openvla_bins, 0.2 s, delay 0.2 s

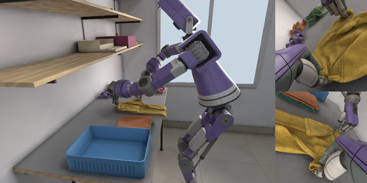R 15 68 1491, 4 95 32, -67 26 -69, 0, tips 17 38 123, 19 52 124, 7 45 63, -10 43 56. L -160 123 1354, -7 94 33, -2 33 -94, 0, tips 16 -37 126, 17 -52 126, 6 -45 62, -10 -43 55. Base. Camera 569, -3 -95 -32

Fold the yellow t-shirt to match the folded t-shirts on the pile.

125 120 136 128 118 125 0 128 128 128 128 127 128 128 128 128 128 128 128 128 128 128 128 128 128 0 128 128 128 128 128 128 128 128 128 128 128 128 128 128 128
